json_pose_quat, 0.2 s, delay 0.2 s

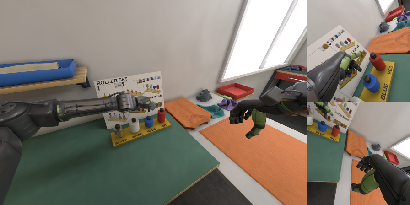R 379 -299 231, -1 0 -100, 100 9 -1, 49, tips 14 15 124, 21 79 125, 4 79 125, -13 80 122, -28 81 110. L 604 33 133, 29 -17 -94, -90 28 -33, 0, tips 52 -87 90, 15 -59 127, 6 -44 79, -10 -40 72, -23 -39 66. Base. Head 0 32. Camera 111 0 495, 85 0 -52, 0 -100 0
{"right": {"position": [0.379, -0.299, 0.231], "rotation": [0.004, -0.676, -0.737, 0.002], "gripper": 0.049, "thumb": [0.014, 0.015, 0.124], "index": [0.021, 0.079, 0.125], "middle": [0.004, 0.079, 0.125], "ring": [-0.013, 0.080, 0.122], "little": [-0.028, 0.081, 0.110]}, "left": {"position": [0.604, 0.033, 0.133], "rotation": [0.069, -0.578, 0.798, -0.158], "gripper": 0.000, "thumb": [0.052, -0.087, 0.090], "index": [0.015, -0.059, 0.127], "middle": [0.006, -0.044, 0.079], "ring": [-0.010, -0.040, 0.072], "little": [-0.023, -0.039, 0.066]}, "base": [0.000, 0.000, 0.000], "head": [0.003, 0.550]}

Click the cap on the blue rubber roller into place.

{"right": {"gripper": 0.050, "thumb": [0.015, 0.014, 0.124]}, "left": {"position": [0.604, 0.033, 0.130], "thumb": [0.027, -0.046, 0.081], "index": [0.013, -0.054, 0.126], "middle": [0.006, -0.043, 0.074], "ring": [-0.010, -0.040, 0.066], "little": [-0.022, -0.039, 0.060]}, "head": [0.006, 0.551]}
